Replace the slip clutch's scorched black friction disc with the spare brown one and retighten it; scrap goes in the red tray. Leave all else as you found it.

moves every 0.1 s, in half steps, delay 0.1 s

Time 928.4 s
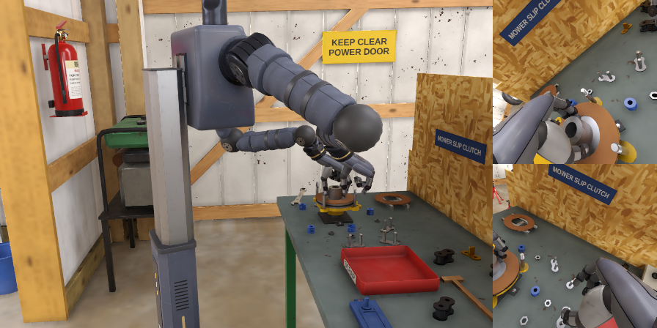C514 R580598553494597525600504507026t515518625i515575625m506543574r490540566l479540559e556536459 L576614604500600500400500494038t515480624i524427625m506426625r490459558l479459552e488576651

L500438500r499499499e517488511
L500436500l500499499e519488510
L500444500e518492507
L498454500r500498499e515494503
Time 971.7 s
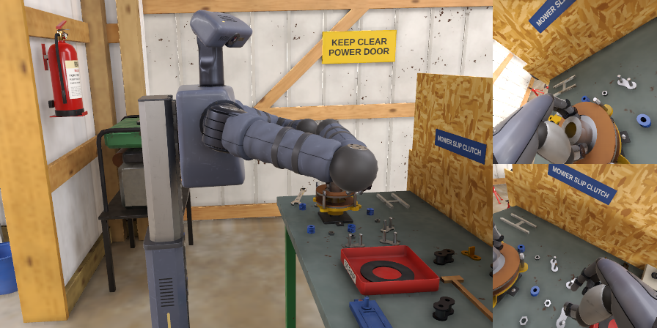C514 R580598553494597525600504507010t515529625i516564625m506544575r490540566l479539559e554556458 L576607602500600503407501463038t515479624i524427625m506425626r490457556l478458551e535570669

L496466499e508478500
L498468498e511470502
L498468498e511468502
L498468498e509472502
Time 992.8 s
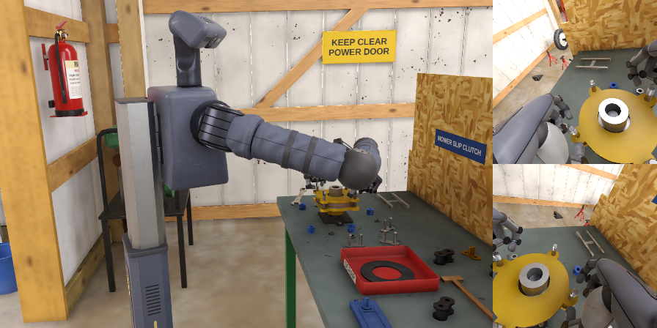C514 R591615591474595517567505574026t517518607i517575608m506543571r490540562l478539556e564564488 L563615616518596478433496426026t517481607i516425608m506457572r490459561l478460555e492575675

R500428500r500500502l501500502 L498430500e515464505
R500442500r500500501l500500501 L498444498m500500501r500499502e513468503
R500468500 L500468500l500500501
R500490500
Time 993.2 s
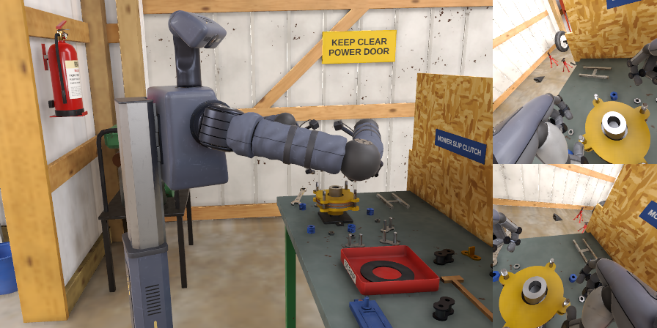C514 R591602591474595517567505574025t516519606i517575608m506543574r490540566l479539559e565558488 L563602616519596478433496426026t517481607i516425608m506456573r490461564l479461558e495569676

L500500500l500500501
hold
hold
Lt500501503i499497505
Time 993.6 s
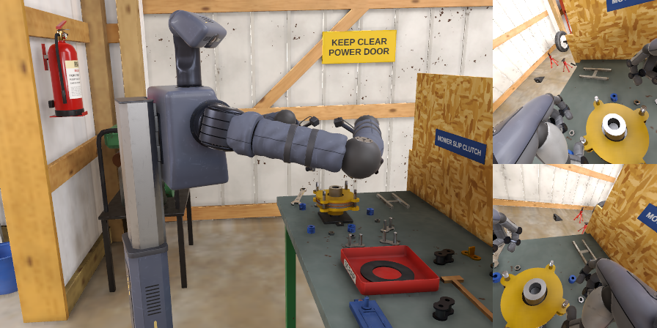C514 R591599591474595517567505574025t516519606i517575608m506543574r490540566l478539559e565558488 L563600616518596478433496426026t517481607i516425608m506456574r490460566l479461559e496568676

Lt501509512i498488514
Lt501520517i499477516
Lt496527512i500475509
Lt498522504
Lt499511499i501493499
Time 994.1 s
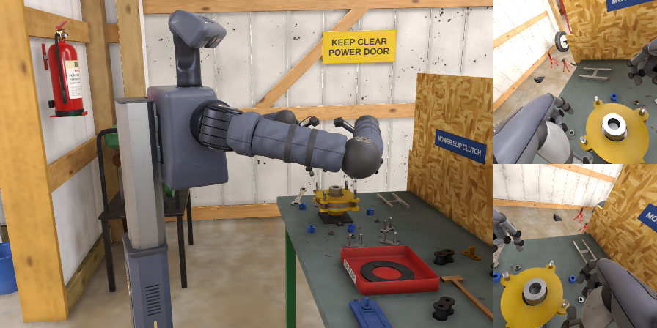C514 R591599591474595517567505574025t516519606i517575608m506543574r490540566l478539559e565558488 L563600616518596478433496426049t518495622i514405624m506456574r490460566l479461559e496568676

Lt500504499
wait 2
Ri499500500
Rt500498505i498504506
Rt503490513i498514514
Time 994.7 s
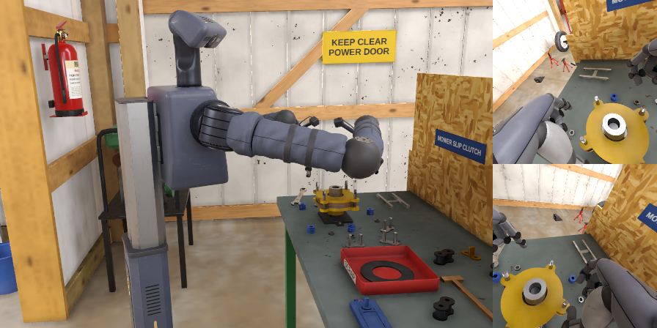C514 R591599591474595517567505574025t516519606i516575608m506543574r490540566l478539559e565558488 L563600616518596478433496426072t515512623i515394624m506456574r490460566l479461559e496568676

Rt500479517i499524515
Rt497474511i500522509
Rt498480504i501512503
Rt500488499i501507499
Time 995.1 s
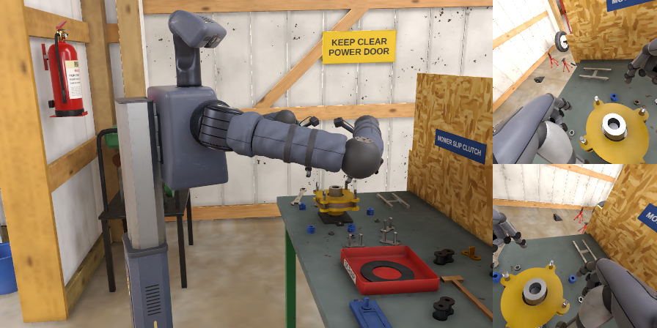C514 R591599591474595517567505574062t516496624i515601624m506543574r490540566l478539559e565558488 L563600616518596478433496426072t515512623i515394624m506456574r490460566l479461559e496568676

Rt500495499
hold
Rt499499500i500503499
hold
hold
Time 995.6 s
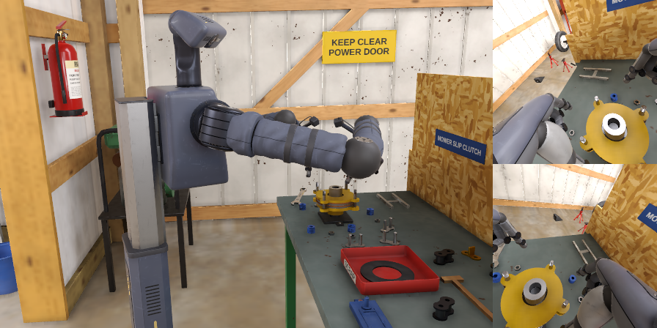C514 R591599591474595517567505574070t515488623i515602625m506543574r490540566l478539559e565558488 L563600616518596478433496426072t515512623i515394624m506456574r490460566l479461559e496568676

hold
hold
R500498500 L500498500
R500490500e500488500 L500490500e500490500
R500478500e500474500 L500478500e500478500
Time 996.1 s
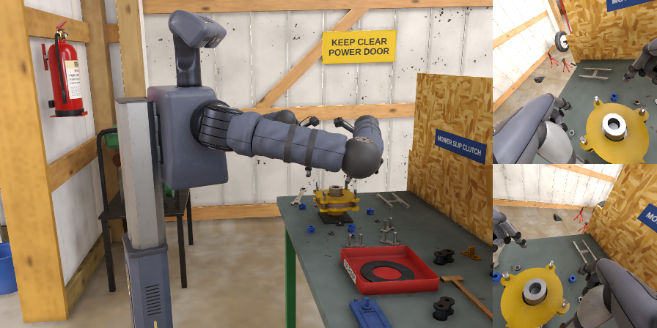C514 R591599591474595517567505574071t515488623i515604624m506543574r490540566l478539559e565558488 L563599616518596478433496426072t515512623i515394624m506456574r490460566l479461559e496568676

R500464500e500464500 L500466500e500466500
R498456500e500458500 L498456498e500458500
R498446500e500452502 L498446498e502452502
R498448500e500454500 L500448500e502454502
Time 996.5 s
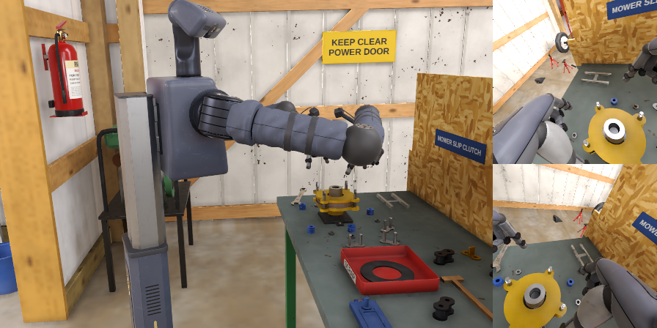C514 R591590591474595517567505574071t515488623i515604624m506543574r490540566l478539559e565550488 L563591616518596478433496426072t515512623i515394624m506456574r490460566l479461559e496561676

R500456500e500458500 L500454500e500458500
R500460500e500460500 L500458500e500458500
R500460500e500460500 L500460500e500458500
R500460500e500460500 L500460500e498460500
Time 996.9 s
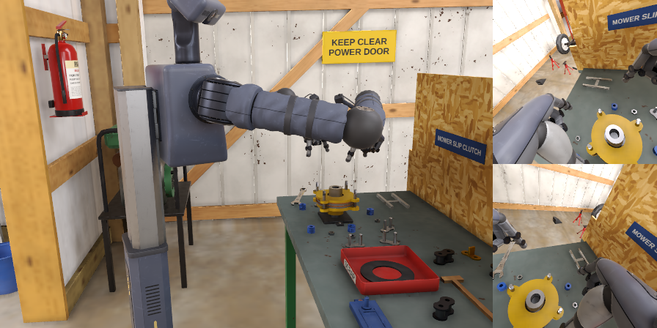C514 R591581591474595517567505574071t515488623i515604624m506543574r490540566l478539559e565541488 L563582616518596478433496426072t515512623i515394624m506456574r490460566l479461559e496551676

R500456500e500456500 L500456500e500458500
R500458500e500458500 L500458500e500458500
R500458498e500458500 L500458500e500458500
R500460498e500458500 L500460500e498458500
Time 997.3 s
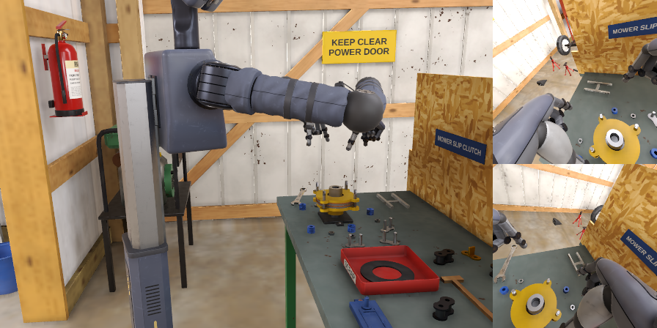C514 R591571591474595517567505574071t515488623i515604624m506543574r490540566l478539559e565531488 L563571616518596478433496426072t515512623i515394624m506456574r490460566l479461559e496542676

R498456500e500456500 L500456500e498456500
R498458500e500456502 L498458500e498456500
R500466500e500460500 L498466500e496460501
R500478500e500472500 L500480500e498472500
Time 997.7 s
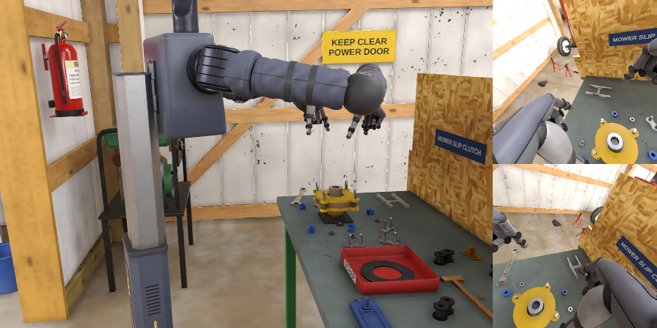C514 R591562591474595517567505574071t515488623i515604624m506543574r490540566l478539559e565522488 L563562616518596478433496426072t515512623i515394624m506456574r490460566l479461559e496532676

L500492500
hold
hold
hold
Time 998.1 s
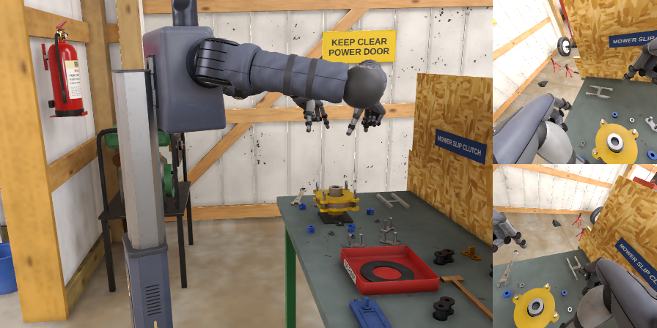C514 R591560591474595517567505574071t515488623i515604624m506543574r490540566l478539559e565518488 L563561616518596478433496426072t515512623i515394624m506456574r490460566l479461559e496529676

hold
B500500499
B499500491
B498500477
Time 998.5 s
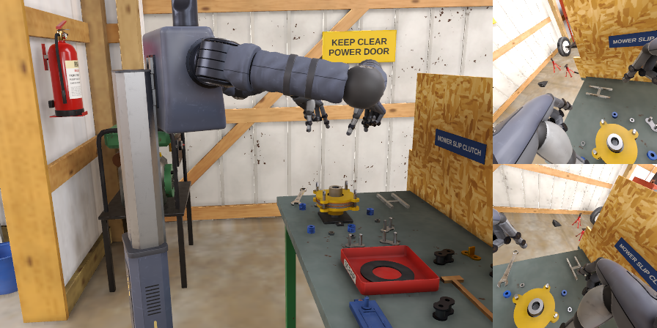C514 R591560591474595517567505574071t515488623i515605624m506543574r490540566l478539559e565518488 L563560616518596478433496426072t515512623i515394624m506456574r490460566l479461559e496529676

R501500496 L501498496 B497500460
B496500447
B495500438
R499498494 B495500433
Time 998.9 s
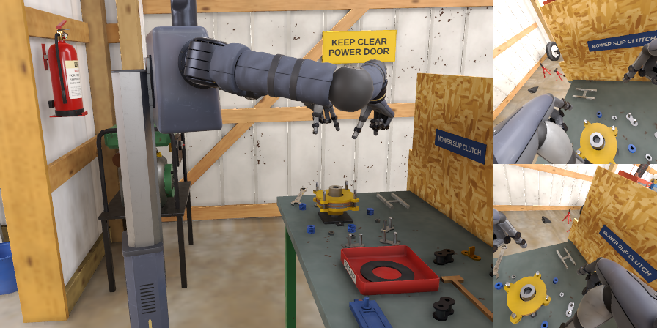C514 R593560576476595520574505567071t515488623i515605624m506543574r490540566l478539559e556518475 L568560603516596476425496434072t515512623i515394624m506456574r490460566l479461559e508529669

B495500432
B495500436
B496500444
B497500455
